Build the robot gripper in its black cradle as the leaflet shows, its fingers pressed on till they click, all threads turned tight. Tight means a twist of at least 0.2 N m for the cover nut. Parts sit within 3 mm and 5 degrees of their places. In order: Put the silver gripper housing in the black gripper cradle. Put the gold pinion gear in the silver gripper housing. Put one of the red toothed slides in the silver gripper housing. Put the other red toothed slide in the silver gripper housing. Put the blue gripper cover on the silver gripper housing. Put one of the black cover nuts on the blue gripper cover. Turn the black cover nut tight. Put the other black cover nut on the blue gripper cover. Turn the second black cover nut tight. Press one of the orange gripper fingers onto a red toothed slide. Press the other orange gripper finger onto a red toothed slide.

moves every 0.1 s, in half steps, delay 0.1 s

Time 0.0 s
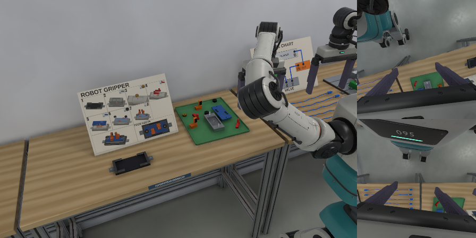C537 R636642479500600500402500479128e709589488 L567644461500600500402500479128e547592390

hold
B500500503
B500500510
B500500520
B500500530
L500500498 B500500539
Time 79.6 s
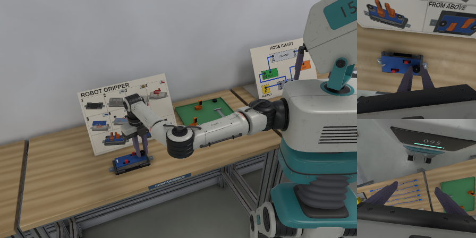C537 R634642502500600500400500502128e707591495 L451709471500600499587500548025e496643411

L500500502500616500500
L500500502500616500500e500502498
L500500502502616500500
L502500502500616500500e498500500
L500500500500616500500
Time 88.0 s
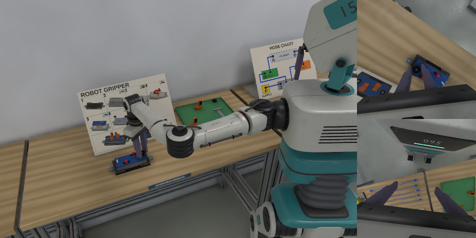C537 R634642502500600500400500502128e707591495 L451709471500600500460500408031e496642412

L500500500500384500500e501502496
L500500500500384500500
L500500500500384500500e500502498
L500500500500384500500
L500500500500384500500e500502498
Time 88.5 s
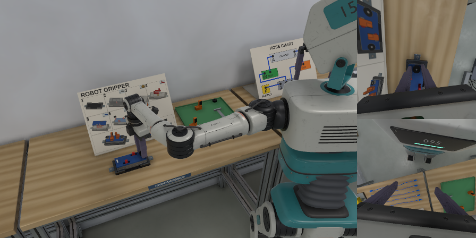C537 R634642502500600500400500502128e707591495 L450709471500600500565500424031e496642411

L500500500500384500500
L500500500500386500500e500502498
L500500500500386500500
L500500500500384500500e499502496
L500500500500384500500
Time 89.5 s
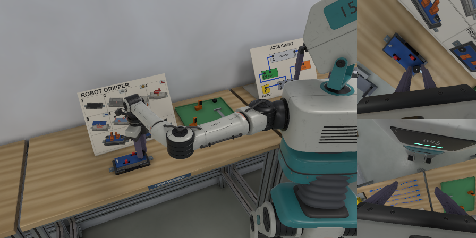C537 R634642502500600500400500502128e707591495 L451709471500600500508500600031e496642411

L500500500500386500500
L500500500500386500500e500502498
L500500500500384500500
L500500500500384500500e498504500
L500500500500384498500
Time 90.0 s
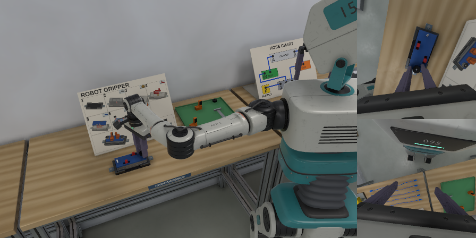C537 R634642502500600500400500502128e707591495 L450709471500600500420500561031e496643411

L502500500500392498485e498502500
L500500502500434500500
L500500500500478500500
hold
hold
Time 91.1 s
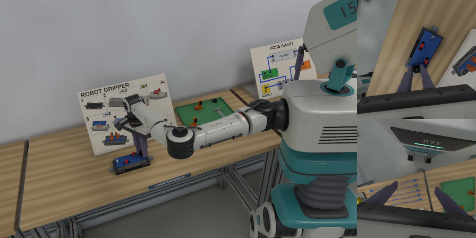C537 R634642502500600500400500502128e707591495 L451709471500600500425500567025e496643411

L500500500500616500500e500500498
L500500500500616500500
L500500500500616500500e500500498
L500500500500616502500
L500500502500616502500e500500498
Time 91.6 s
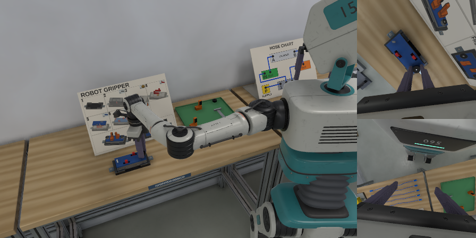C537 R634642502500600500400500502128e707591495 L451709471500600500528500596025e496643411

L500500502500616500500
L500500502500616500500e498504500
L500500500500616500500
L500500500500616500500e500500498
L500500500500616500500
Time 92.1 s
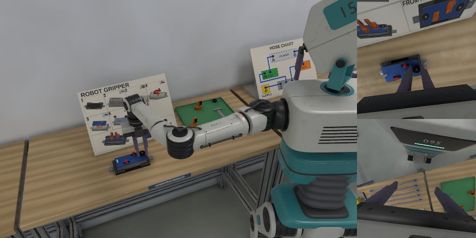C537 R634642502500600500400500502128e707591495 L451710471500600500599500517025e496643411

L500500500500616500500e500500498
L500500500500616500500
L500500500500614500500e500502498
L500500500500614500500
L500500500500616500500e499502496
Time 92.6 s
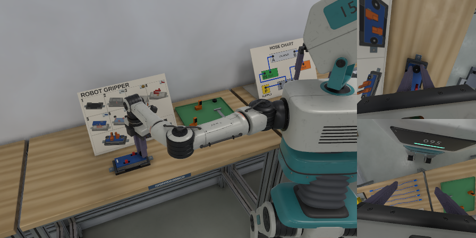C537 R634642502500600500400500502128e707591495 L451710471500600500559500419025e496642411

L500500500500616500500
L500500500502616500500e500500498
L500500500502616500500
L500500500500608500510e500502498
L500500500500566500506
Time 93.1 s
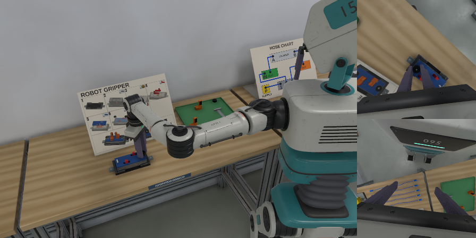C537 R634642502500600500400500502128e707590495 L451710471500600500453500412025e496642411

L500500500500522500500
hold
hold
hold
hold
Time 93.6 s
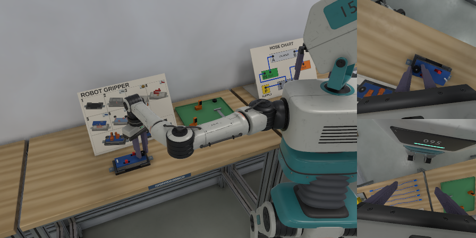C537 R634642502500600500400500502128e707591495 L451710471500600500437500422031e496642411

hold
L500500500500450500500
L500500500500400500500e499502496
L500500500500386500500
L500500500500386500500e500502498
L500500500500384500500
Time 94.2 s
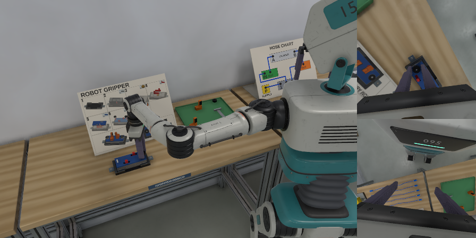C537 R634642502500600500400500502128e707591495 L451710471500600500503500400031e496642411

L500500500500384500500e499502496
L500500500500384500500
L500500500500384500500e499502496
L500500500500384500500
L500500500500384500500e501502496
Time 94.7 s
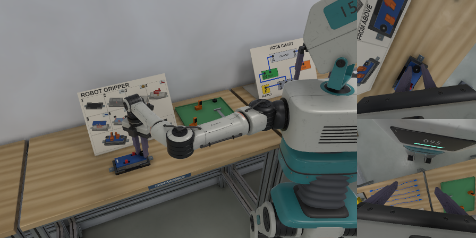C537 R634642502500600500400500502128e707591495 L451710471500600500591500459031e496643411

L500500502500384500500
L500500500500386500500e501502496
L500500500500386500500
L500500500500384500500e501502496
L500500500500384500500
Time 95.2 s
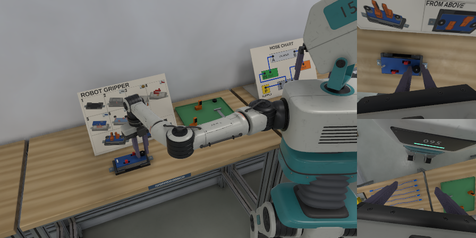C537 R634642502500600500400500502128e707591495 L451710471500600500577500564031e496642411

L500500500500384500500e499502496
L500500500500384500500
L500500500500384500500e500502498
L500500500500384500500
L500500500500384500500e500502498
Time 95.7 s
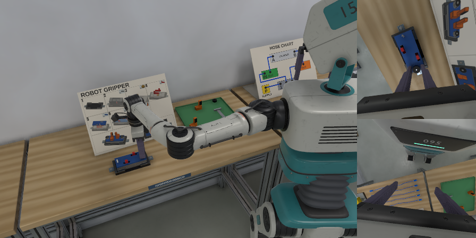C537 R634642502500600500400500502128e707591495 L451710471500600500475500597031e496643411

L500500500500384500500
L500500500500386498500e498500500
L500500500500386498500e498502502
L500500500500392500469
L500500500498434500500e500502498
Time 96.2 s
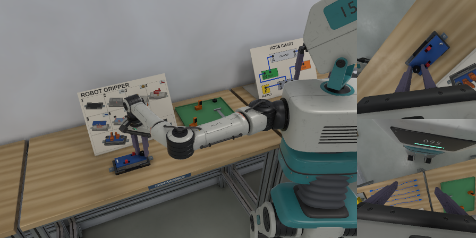C537 R634642502500600500400500502128e707591495 L451710471500600500402500521031e496643411

L500500500500478500500
hold
L500500500
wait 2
L500500500500550500500
L500500500500600500500e498498500
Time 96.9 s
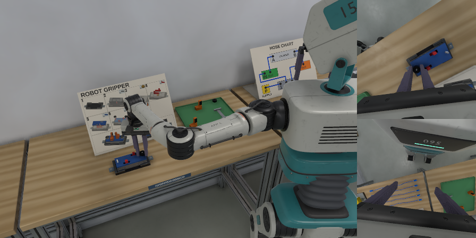C537 R634642502500600500400500502128e707591495 L451710471500600500400500502025e496643411

L500500500500614500500
L500500500500614500500e498500500
L500500500500616500500
L500500500500616500500e498502500
L500500500500616500500
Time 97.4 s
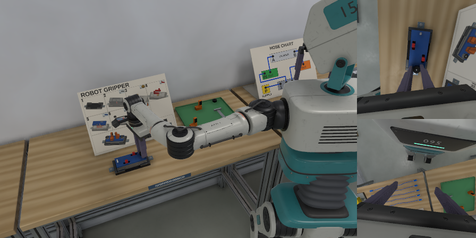C537 R634642502500600500400500502128e707591495 L450710471500600500452500588025e496642411

L500500500500616500500e500502498
L500500500500616502500
L500500500500616502500e499500496
L500500500500616500500
L500500500500616500500e500502498
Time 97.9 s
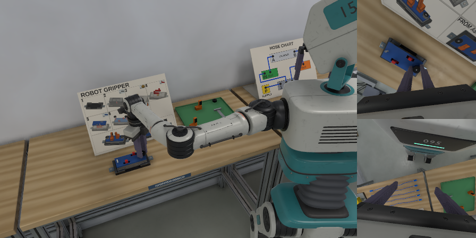C537 R634642502500600500400500502128e707591495 L450710471500600500558500582025e496643411

L500500500500616500500
L500500500500616500500e500502498
L500500500500616500500
L500500498500616500500e500500498
L500500498500616500500
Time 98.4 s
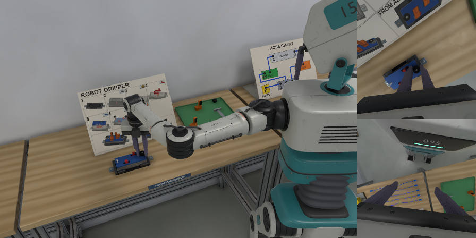C537 R634642502500600500400500502128e707591495 L451710471500600500599500483025e496642411

L500500500500614500500e500502498
L500500500500616500500
L500500502500612500500e498500500
L500500502500584500500
L500500502500556500500
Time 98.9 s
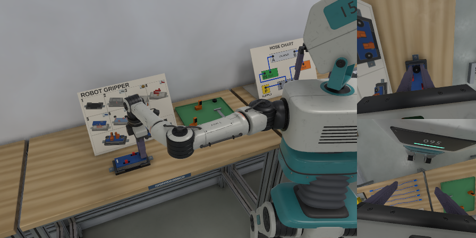C537 R634642502500600500400500502128e707591495 L451710471500600500531500405026e496642411

L498500500500544500500
L498500500500540500500e500504498
L500500502500540500500
L500500502500546500500
L500500502502572500500e501502496
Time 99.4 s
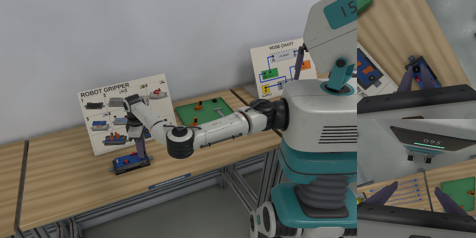C537 R634642502500600500400500502128e707591495 L451710471500600499487499401026e496642412

L500500502502594500500
L500500502500566500500
hold
hold
hold
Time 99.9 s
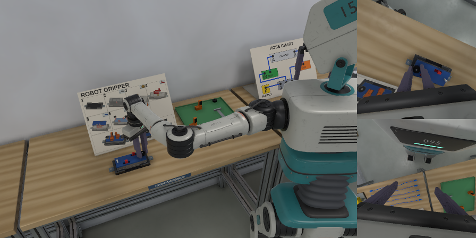C537 R634642502500600500400500502128e707591495 L451710471500600500437500422025e496642412

hold
L500500502500502500510
L500500502500502500506
hold
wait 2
L500500498
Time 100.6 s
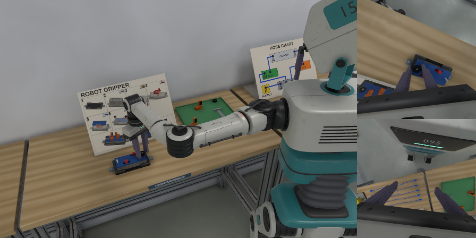C537 R634642502500600500400500502128e707591495 L451710472500600500437500423032e496642412

hold
hold
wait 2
L500476500e502504498
L505452503500496500505
L532444516500480500500
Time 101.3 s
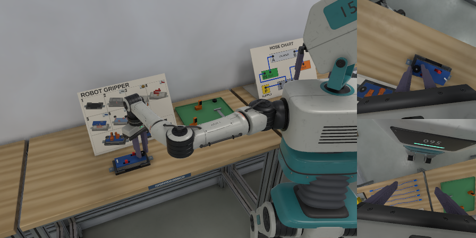C537 R634642502500600500400500502128e707591495 L451708471500600500437500423031e496642412

L562448532500460500500
L580468553500444500500
L590490569500436498500e489502525
L588500582500432498500e482506542
L585502587500432498500e479504555
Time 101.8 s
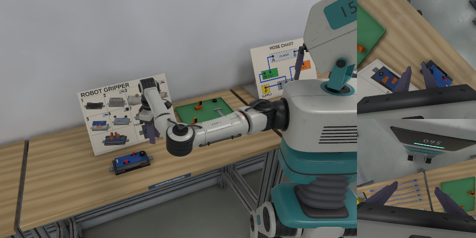C537 R634642502500600500400500502128e707591495 L468697482499600500473500404036e495641413

L580502592502436498500e478504570
L576500595502436500500
L575500597500436500500
L573500597502438498500
L569500598502440498500
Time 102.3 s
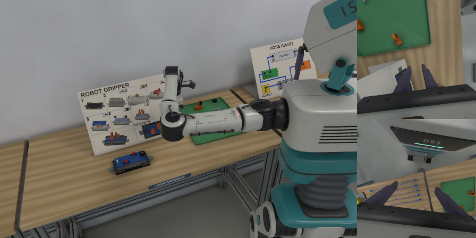C537 R634642502500600500400500502128e707591495 L490697508499600499534500406036e489641434

L567500599502440500500
L566500601502440500500
L566500601502440500500
L566500601500440500500
L566500601502440502500e538498607
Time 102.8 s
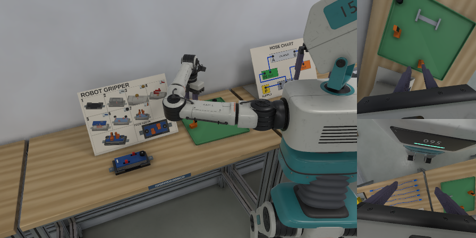C537 R634642502500600500400500502128e707590495 L509697536500600499580499441036e492643464

Re500496500 L566500603502440502500e547492601
L566500601502440502500
L566498601502440502500
L566500601502442500500
L564500601502442502500
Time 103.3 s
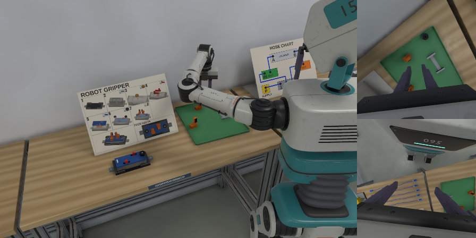C537 R634642502500600500400500502128e707590495 L530697567500600499600500500036e512642499

L558506596502444502500
L543530571504460501500
L523556542504476501500
L504562520
L499552506
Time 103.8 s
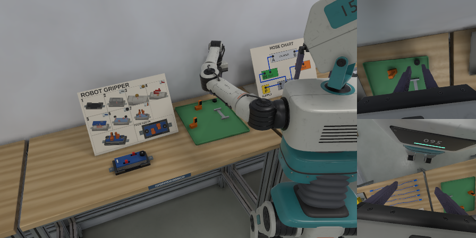C537 R634642502500600500400500502128e707590495 L543706586500600499593500537036e530645512

L498528500
L498508500
L498500500
hold
L500500500500498500500
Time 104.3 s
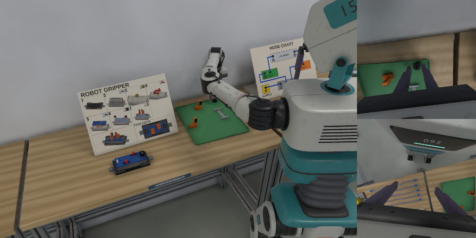C537 R634642502500600500400500502128e707590495 L542711586500600500593500537036e529646512

hold
hold
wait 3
L498500502
hold
hold
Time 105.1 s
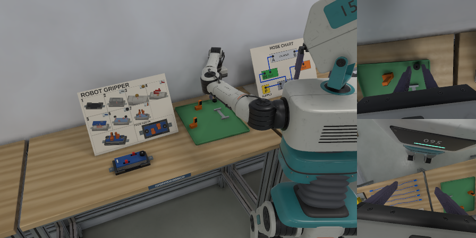C537 R634642502500600500400500502128e707590495 L542711586500600500593500538036e529646512

hold
L500514500
L500526500
L500526500
L500520500
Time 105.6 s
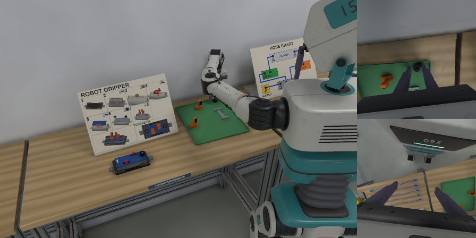C537 R634642502500600500400500502128e707590495 L542715586500600500593500538036e530648512

L500512500
L500508500
hold
hold
L500500500500500500480
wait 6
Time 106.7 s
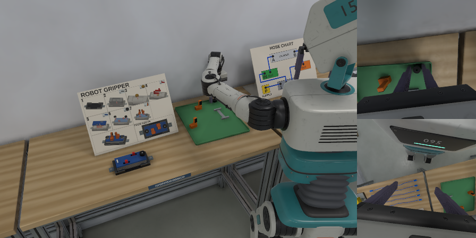C537 R634642502500600500400500502128e707590495 L542717586500600500593500538036e530649512

hold
hold
hold
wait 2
L500472500
L499444496500498500500
